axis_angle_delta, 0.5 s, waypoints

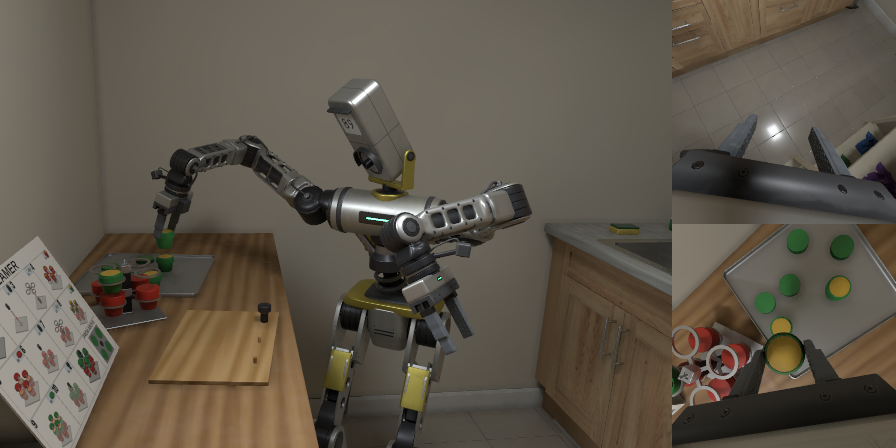R 258 -578 180, 1 -34 -94, -100 -6 1, 54. L 572 298 179, 11 58 -81, 98 -19 0, 72. Base. Camera 1516 439 607, -90 -36 -24, -38 92 4

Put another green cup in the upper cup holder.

right position: 11.1 0.7 1.3; rotation: 0.00 -0.01 1.00 49.3; gripper: 5.2
left position: 0.0 0.0 0.0
base: 0.0 0.0 0.0
